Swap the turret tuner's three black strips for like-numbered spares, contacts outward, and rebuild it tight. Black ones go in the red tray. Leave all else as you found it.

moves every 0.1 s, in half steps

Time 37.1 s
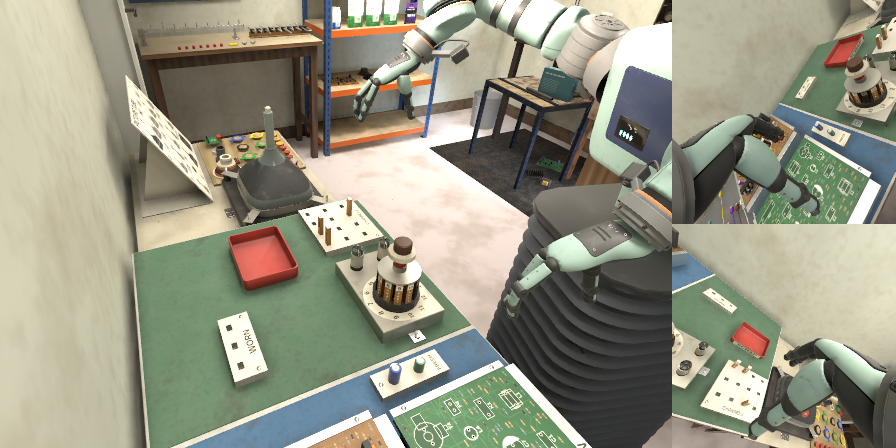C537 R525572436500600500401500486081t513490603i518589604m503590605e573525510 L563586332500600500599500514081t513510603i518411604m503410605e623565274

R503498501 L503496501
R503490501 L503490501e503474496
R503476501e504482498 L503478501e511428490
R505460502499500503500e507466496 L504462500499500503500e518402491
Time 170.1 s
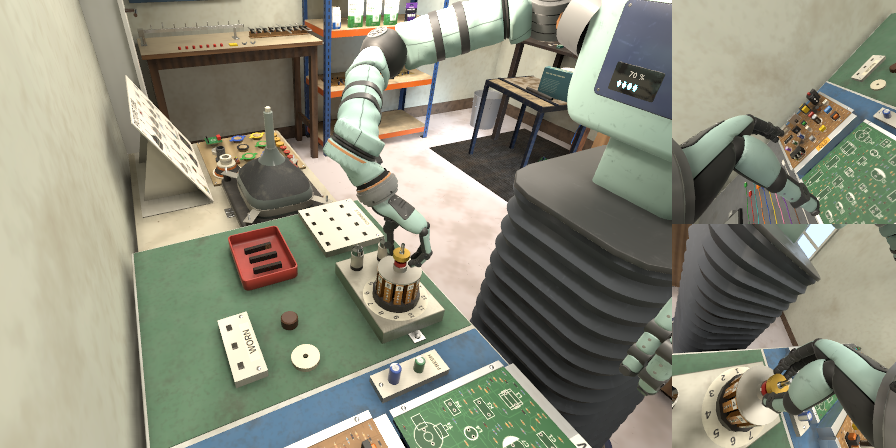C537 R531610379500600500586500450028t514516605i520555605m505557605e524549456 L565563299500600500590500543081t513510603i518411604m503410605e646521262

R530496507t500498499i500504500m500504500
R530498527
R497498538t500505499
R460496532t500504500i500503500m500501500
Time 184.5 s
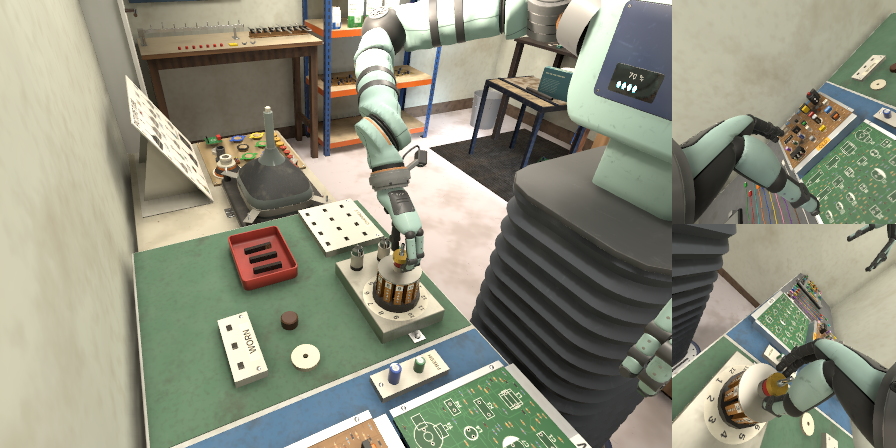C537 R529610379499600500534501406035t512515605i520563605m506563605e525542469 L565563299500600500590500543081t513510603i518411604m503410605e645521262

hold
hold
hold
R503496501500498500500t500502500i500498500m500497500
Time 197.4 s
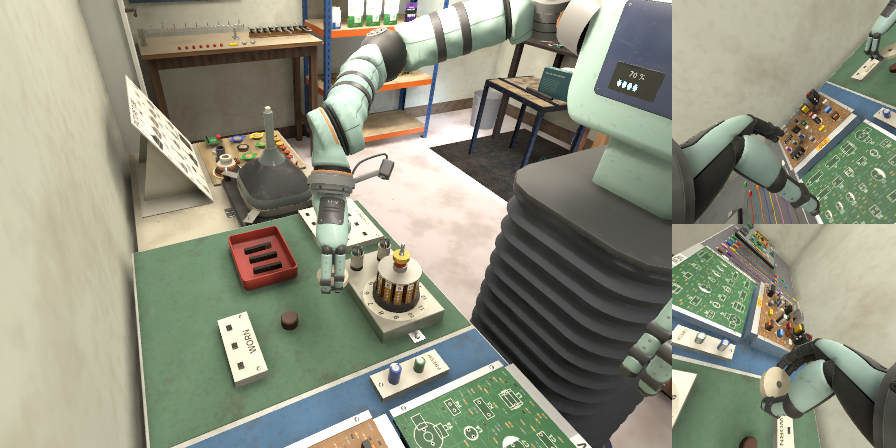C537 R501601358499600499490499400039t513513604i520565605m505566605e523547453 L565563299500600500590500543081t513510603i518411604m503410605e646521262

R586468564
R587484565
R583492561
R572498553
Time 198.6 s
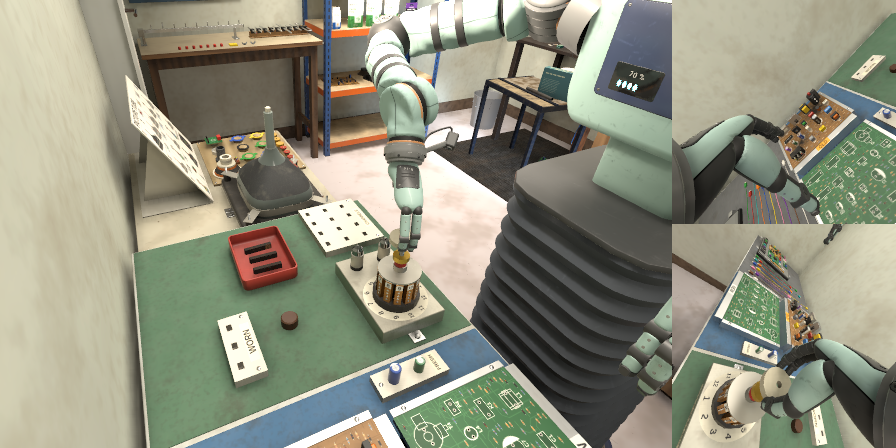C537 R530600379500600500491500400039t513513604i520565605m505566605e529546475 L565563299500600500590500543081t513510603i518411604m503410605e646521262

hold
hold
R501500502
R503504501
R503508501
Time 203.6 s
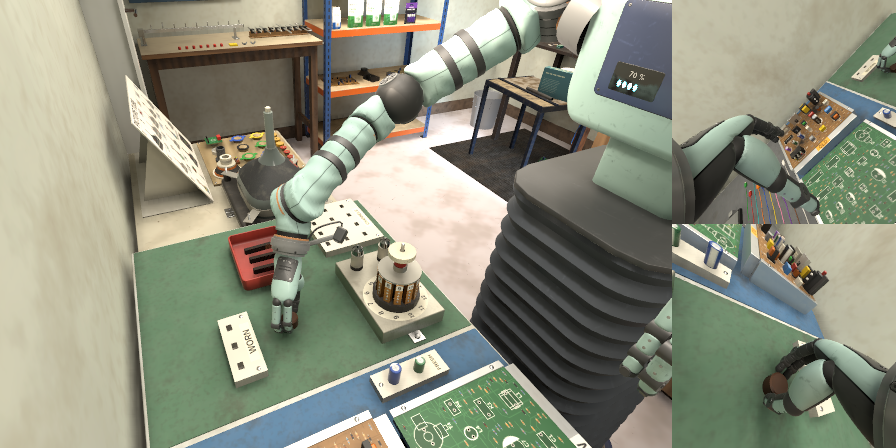C537 R482638368500600500474500404028t513519604i520560605m505559605e532565441 L565563299500600500590500543081t513510603i518411604m503410605e646521262

R502502504t500504500i500496500m500495500
Rt500499500i500496500m500501500
Ri500496500m500501500
Rt500502500i499500500m500498499
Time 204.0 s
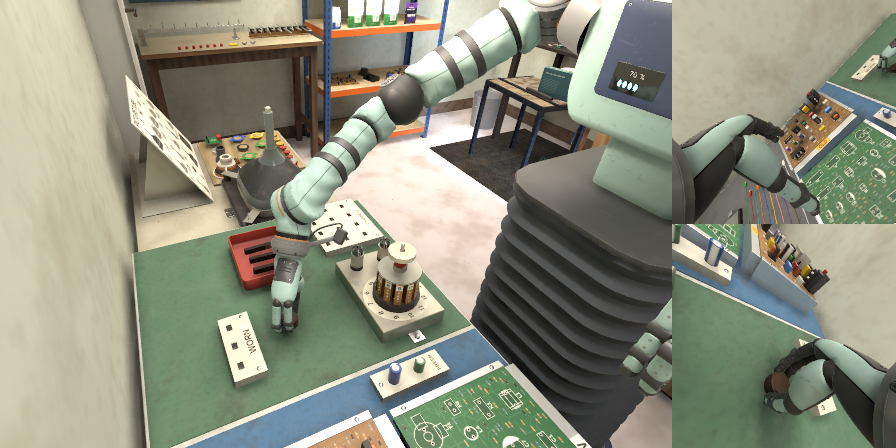C537 R482638368500600500474500404026t513519604i520557605m505558605e532565440 L565563299500600500590500543081t513510603i518411604m503410605e646521262

Rt501509499i499499500m500495499
Rm500495499
Rt500509498i500497499m500495498
Ri500496499m500494498
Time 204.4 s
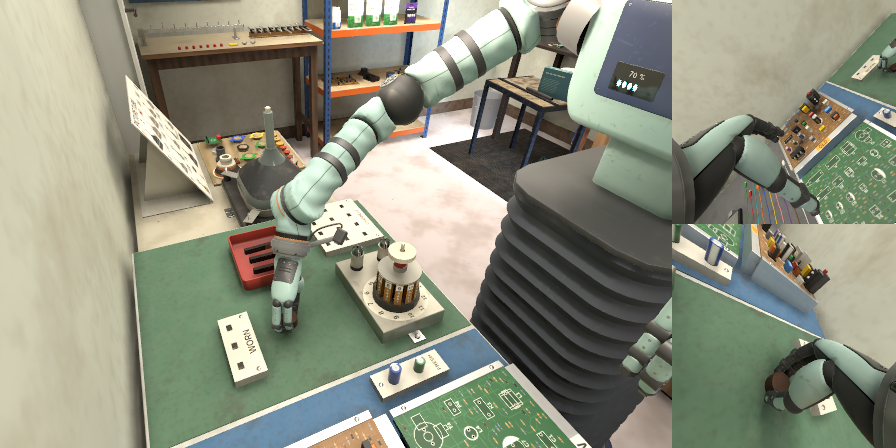C537 R482638369500600500474500404023t513521604i520556605m505557605e532566440 L565563299500600500590500543081t513510603i518411604m503410605e646521262

R503494501t500509498i500495499m500493498
R503488501
R501476502
R501458502
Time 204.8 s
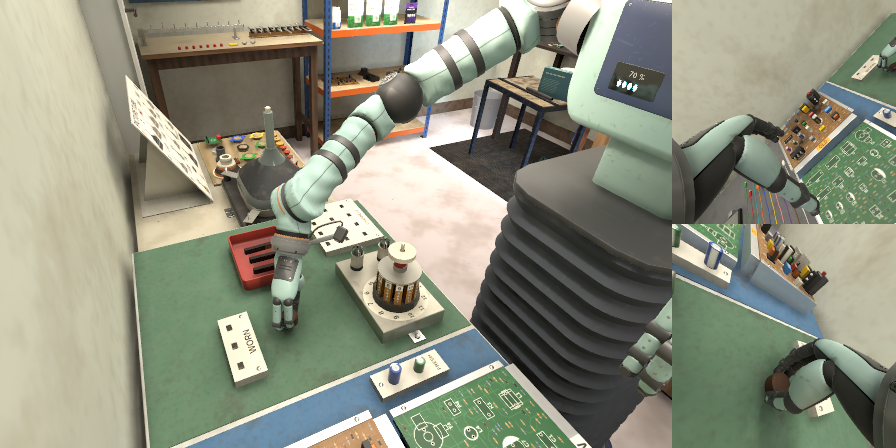C537 R482636368500600500474500404022t513521604i520555605m506557605e531565442 L565563299500600500590500543081t513510603i518411604m503410605e646521262

R503428501
R505402504t500510498
R517392507t501512497m499493498
R531392509t501513497i499495499m499492498e476440550
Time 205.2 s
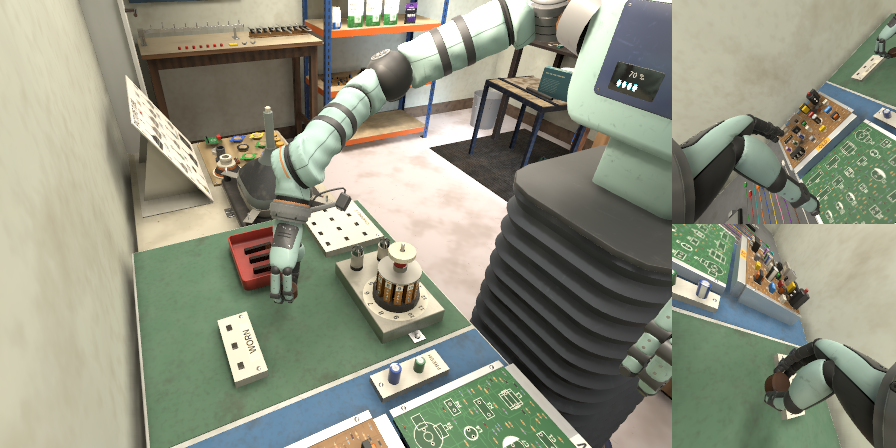C537 R484618369500600500474500404022t513521604i520555605m506556605e526556451 L565563299500600500590500543081t513510603i518411604m503410605e646521262

R549400513t501514496m499492497
R566412515m500492497
R583428518i499495498
R597448522
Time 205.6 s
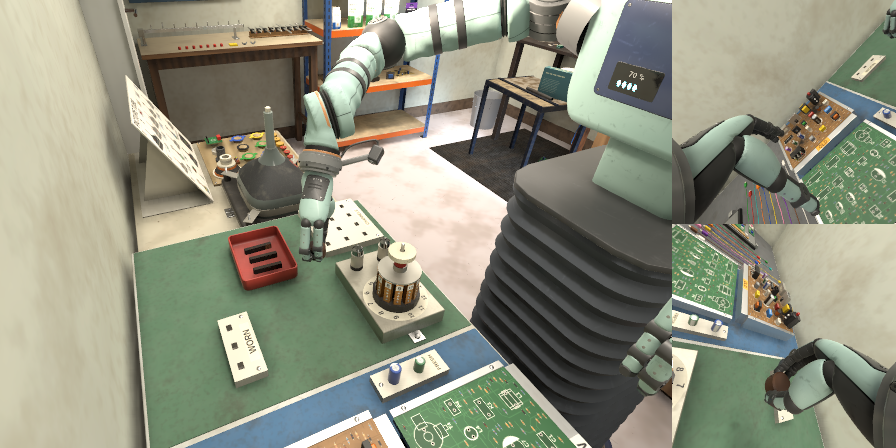C537 R497599372499600500473499404021t513521604i520555605m505556606e524544464 L565563299500600500590500543081t513510603i518411604m503410605e646521262

R605470525
R607486524
R601492522
R589498520
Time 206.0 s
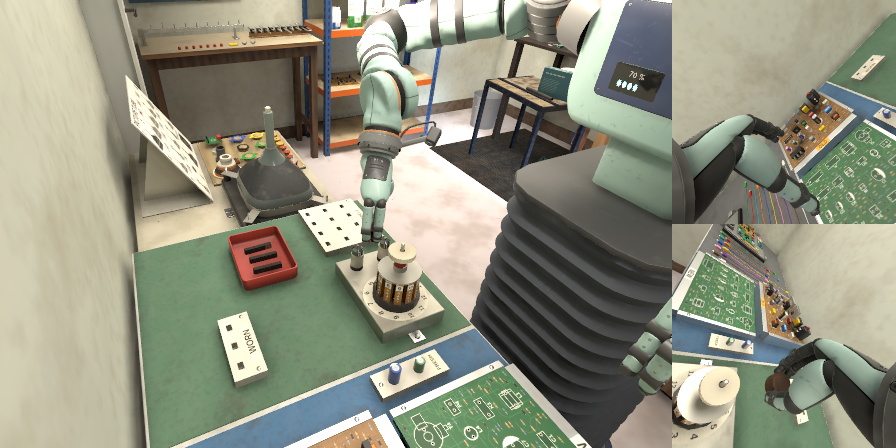C537 R519595377499600500473499404021t513521604i520555605m505556606e527543473 L565563299500600500590500543081t513510603i518411604m503410605e646521262

R568510515
R546518510
R525516505t500511497i500496499m500493497
R508510503t500509498i500497500m500494498
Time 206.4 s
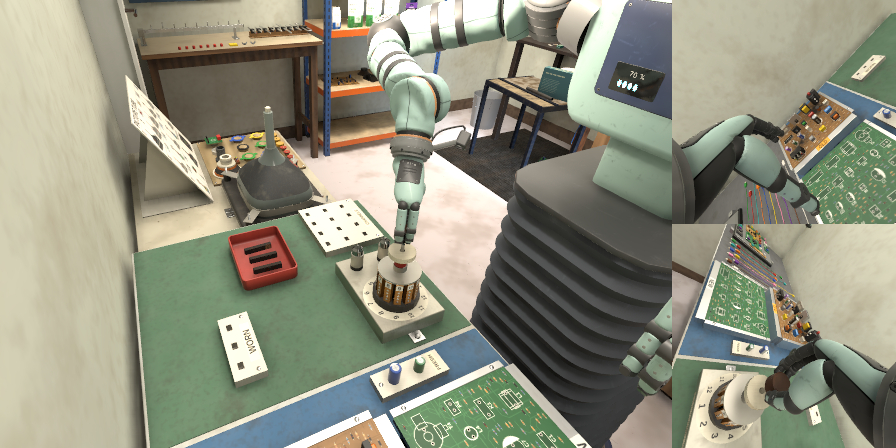C537 R529598379500600500474500404022t513521604i520555605m505556606e528546475 L565563299500600500590500543081t513510603i518411604m503410605e646521262

R501506502
hold
R503498501
hold
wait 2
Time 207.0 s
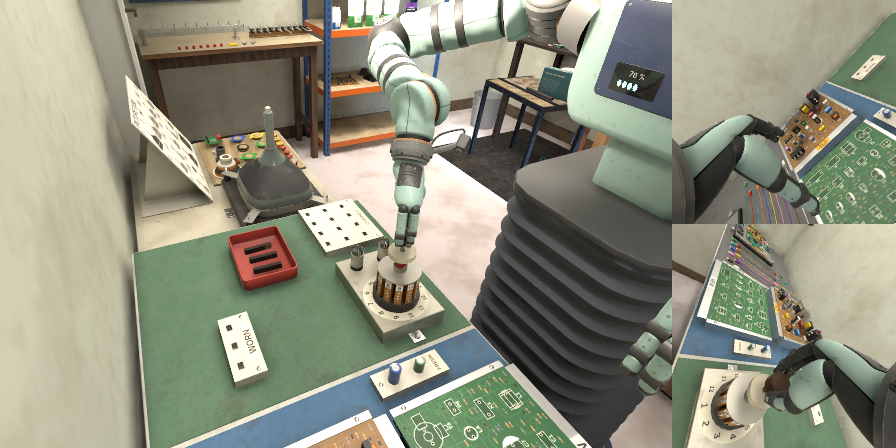C537 R530599379500600500474500404022t513521604i520555605m506556606e529547475 L565563299500600500590500543081t513510603i518411604m503410605e646521262

R503502501
R505506502
R504508503
R503508501
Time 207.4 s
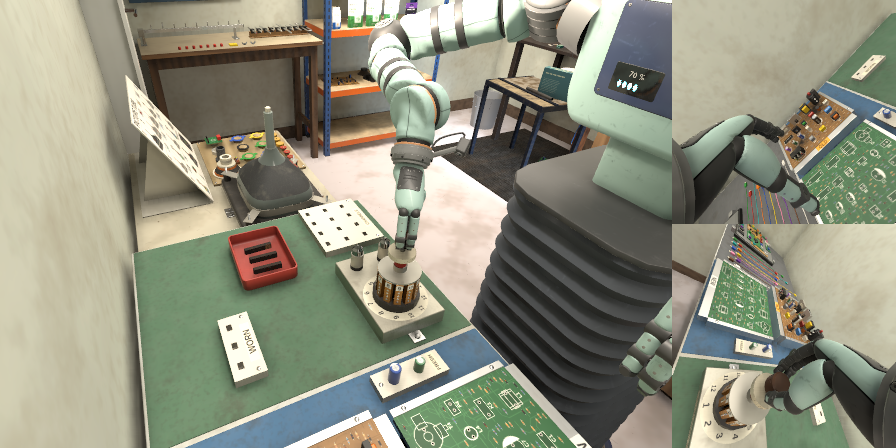C537 R530601379500600500474500404022t513521604i520555605m506556606e529548475 L565563299500600500590500543081t513510603i518411604m503410605e646521262

R503510501
R501512502
R501510502t501511498i499496499m500493498
R504504503t501509498i499497499
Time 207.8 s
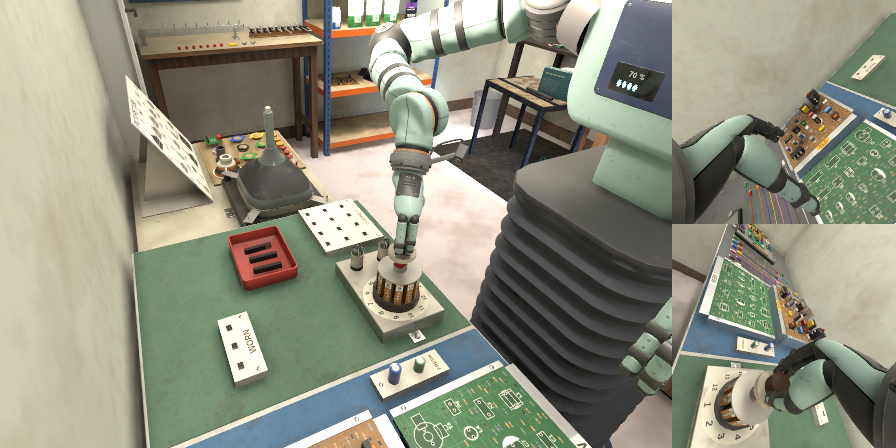C537 R530603379500600500474500403022t512521604i520555605m506557606e530550475 L565563299500600500590500543081t513510603i518411604m503410605e646521262

hold
Rt502509498
Rt502511498i500496499m499492497
Rt502512497
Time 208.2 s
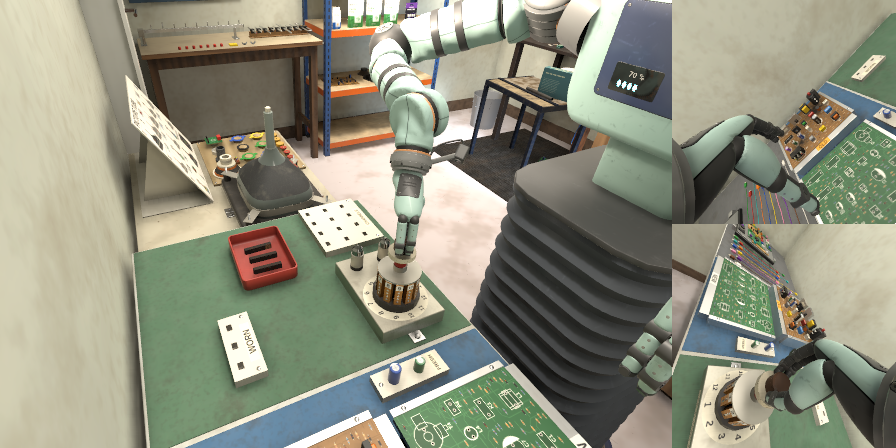C537 R530604379500600500474500404022t512521604i520555605m505557606e530550475 L565563299500600500590500543081t513510603i518411604m503410605e646521262

Rt502510498m500493498
R501498502t500503499i499499499m500498499
R501500502t500499500i499501500m501500500
Rt500498500i500502500m500501500
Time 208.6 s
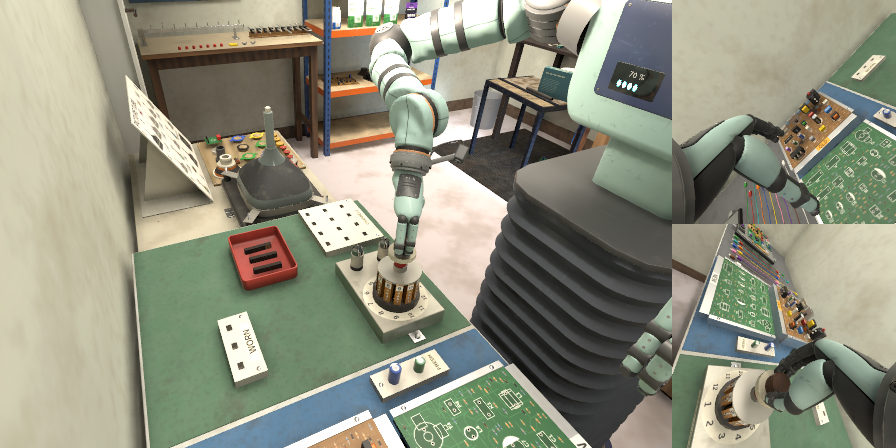C537 R530604379500600500474500403024t512520604i519556605m506558606e530550475 L565563299500600500590500543081t513510603i518411604m503410605e646521262

Rt500498500i500502500m500502500
R501494502t500498500i500503500m500503500
R501488502t500497500i500503500m500503500
R501478502t500498500i500503500m500503500
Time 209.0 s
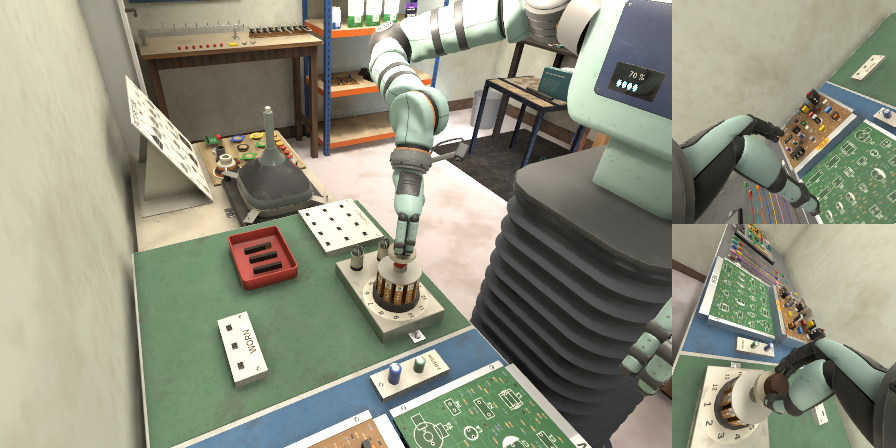C537 R530602379500600500474500404030t512517604i520559605m506561606e530549475 L565563299500600500590500543081t513510603i518411604m503410605e646521262

R499472503t501504500i500497500m500496499
R499476503t501510500i500491500m500489499
R501486502t501503500i500499500m500498499
Rt501507499i500498499m500497499
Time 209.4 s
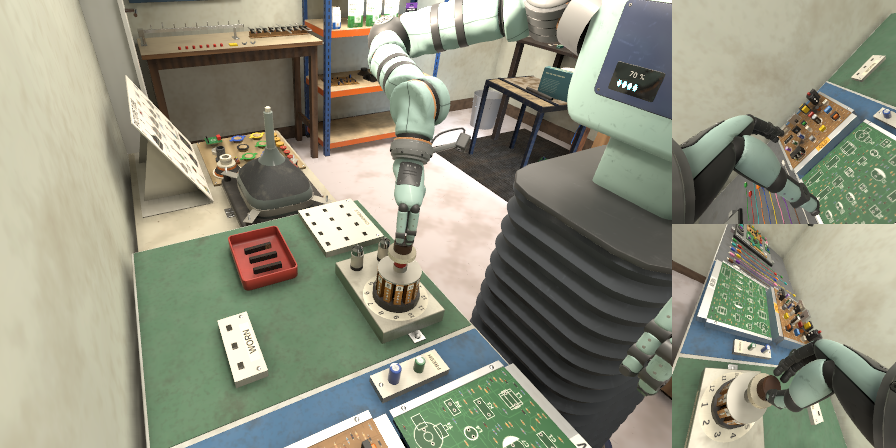C537 R530599379500600500474500403020t513523604i520555605m506556605e529547475 L565563299500600500590500543081t513510603i518411604m503410605e646521262

Rt500503500i500496500m500496500
R501500502t500503500i500496500m500496500
R501502502t500503500i500496500m500496500
R503506501t500501500i500499500m499500500
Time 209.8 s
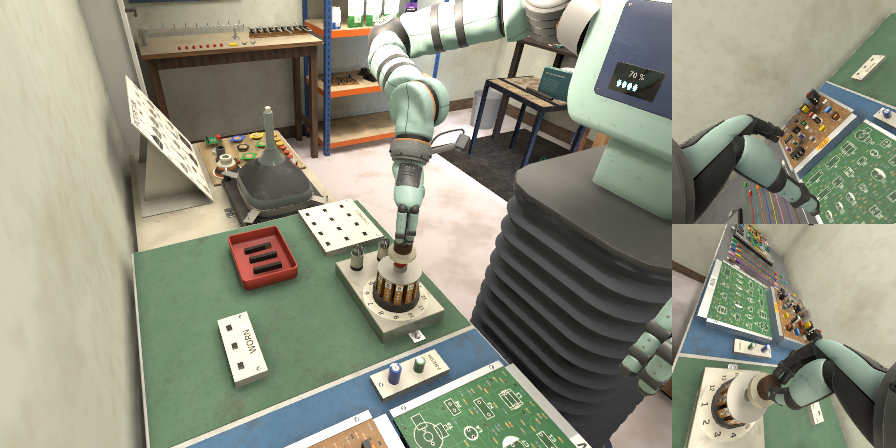C537 R529600379500600500474500404011t513527604i520551605m506551605e529547475 L565563299500600500590500543081t513510603i518411604m503410605e646521262

R503512501t500506498i500497499m500498499
R501516502t500501500i500500501m500500501
R502522504t500504499i500499500m500499500
R502526504t500506499i500498500m500498500
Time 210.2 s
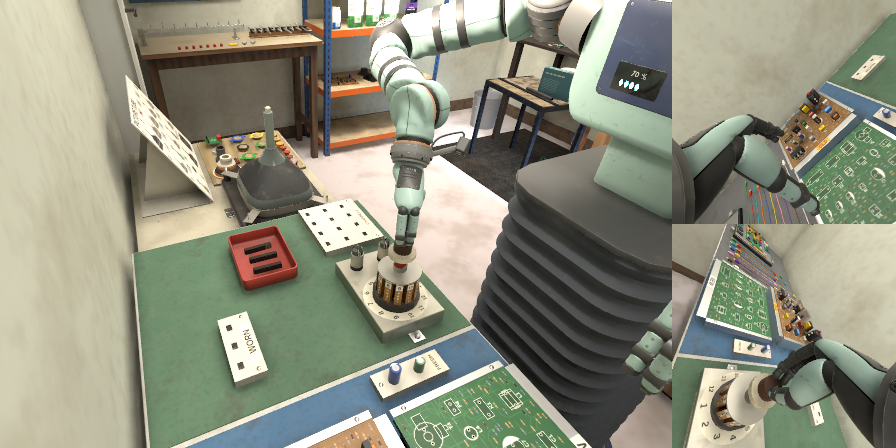C537 R530600379500600499474499404010t512527604i519550605m505550604e529548475 L566563299500600500590500543081t513510603i518411604m503410605e645521262

R502528504
Ri500499500
R500526504
R500518504t501501499i500503500m500504500
R500506504t501492500i501510501m500511501
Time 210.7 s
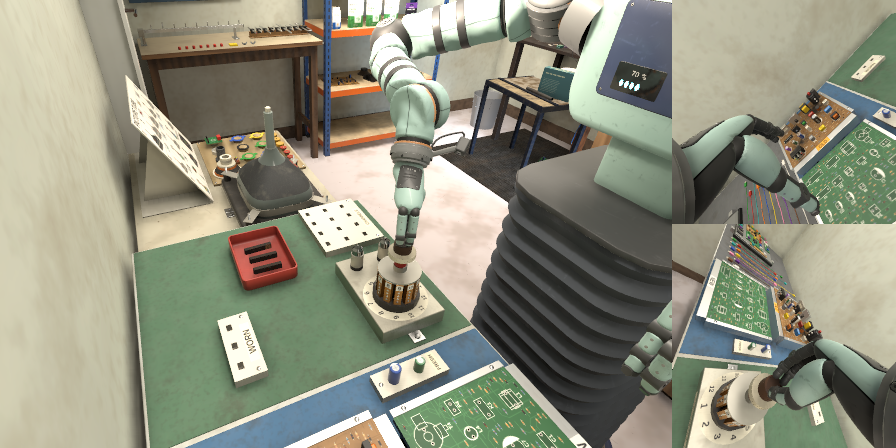C537 R530600379500600499474499404010t512528604i519551604m505550604e529548475 L566563299500600500590500543081t513510603i518411604m503410605e645522262

R500490504t500486500i501515501m500516501
R501472502t500485501i501516501m500515501
R503464501t500491500i500509500
R504466503i500503500m500503500
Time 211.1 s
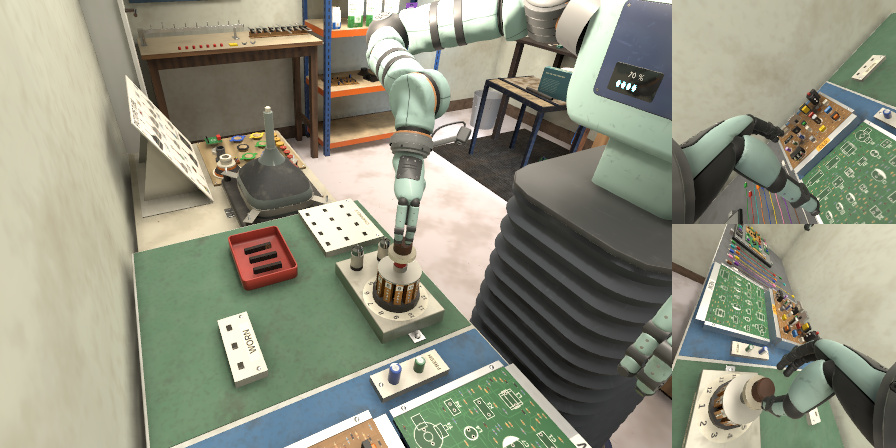C537 R529596379500600500474500404039t513514604i520565605m505566605e528545475 L565563299500600500590500543081t513510603i518411604m503410605e645521262

R504476503t500499500
R504486503m500499500
R501492502
R500496500
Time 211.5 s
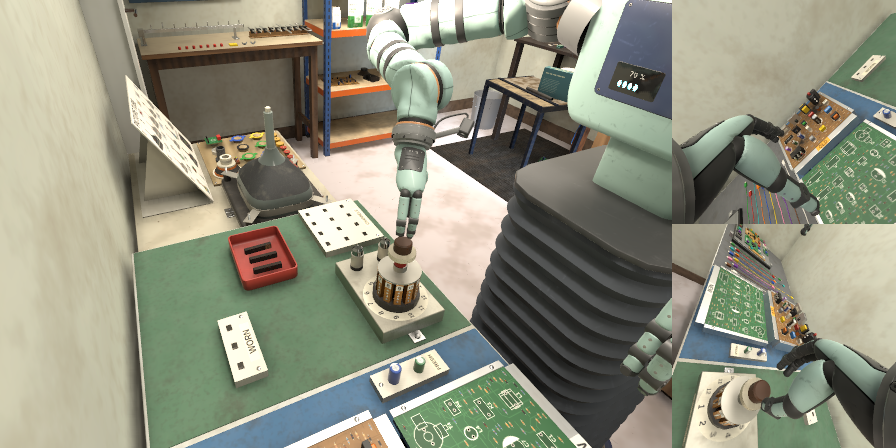C537 R530593379500600500474500404040t513513604i520566605m505566605e528543475 L565563299500600500590500543081t513510603i518411604m503410605e646521262

hold
hold
R504474507500502500500t500497500i500503500m500503500
R502450517500506500500t500492500i500508500m500509500
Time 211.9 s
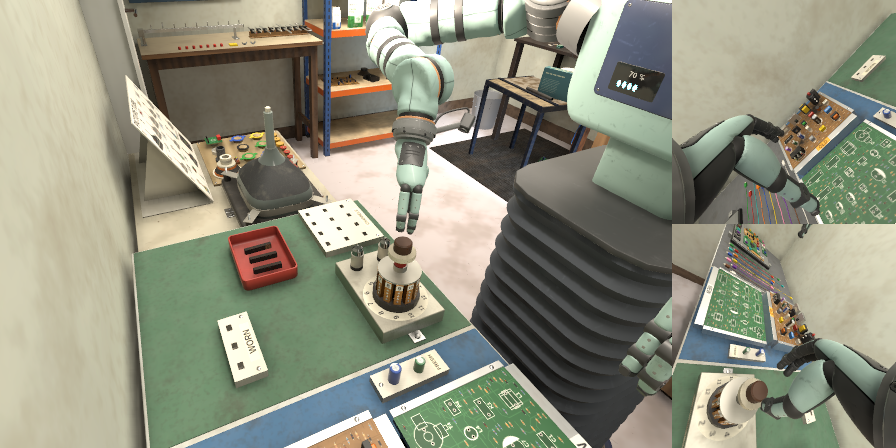C537 R530589380500600500473500404043t512512604i520568605m505567605e527541476 L565563299500600500590500543081t513510603i518411604m503410605e646521262

R499442538500518500500t500486500i500513500m500514500
R500444561500528500500t500488500i500511500m500512500
R502464569500530500500
R502486564500528500500
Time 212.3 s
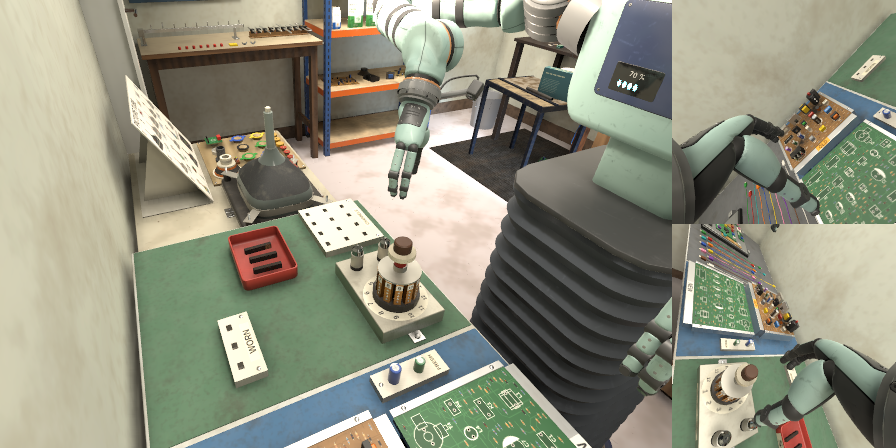C537 R529580393500600499454499411069t512499604i520580606m505580605e531531486 L565563299500600500590500543081t513510603i518411604m503410605e646521262

R500496549500520500500
R500500531502514499500
R501500515
hold
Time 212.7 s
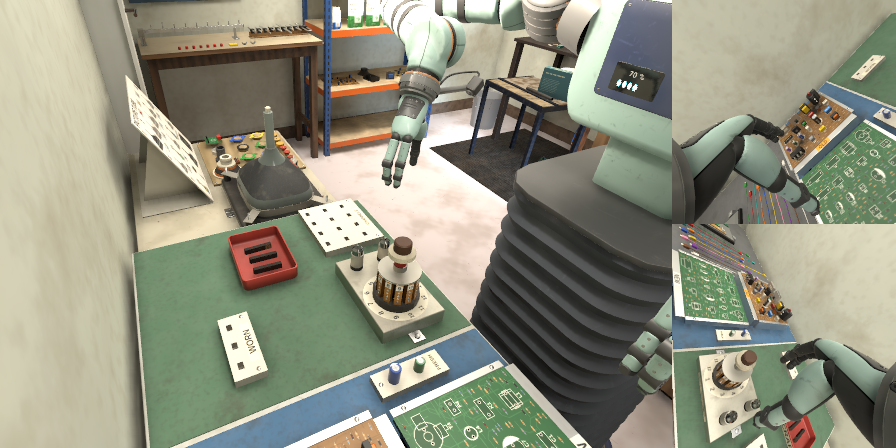C537 R529580399500600500447500415070t512498604i520580605m505581605e535528492 L565563299500600500590500543081t513510603i518411604m503410605e645521262

hold
hold
hold
hold
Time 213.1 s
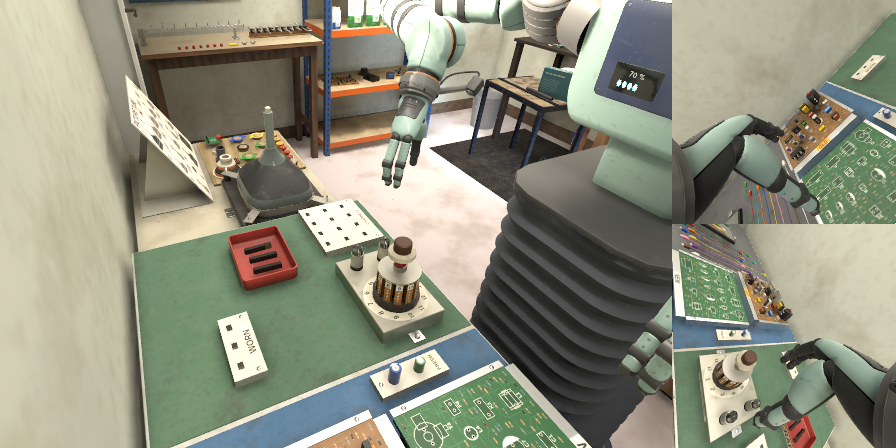C537 R529580398500600500447500415070t512498604i520580605m505581605e535528492 L565563299500600500590500543081t513510603i518411604m503410605e645521262

hold
hold
hold
hold
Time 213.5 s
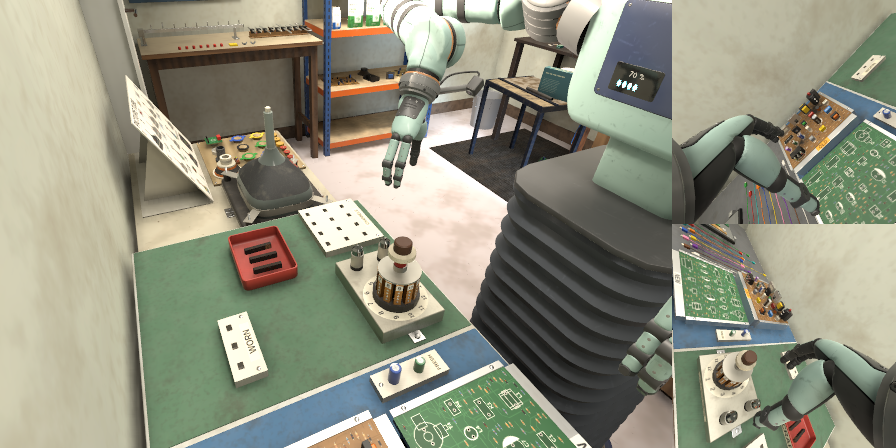C537 R529580398500600500447500415070t512498604i520580605m505581605e535528492 L565563299500600500590500543081t513510603i518411604m503410605e645521262

done
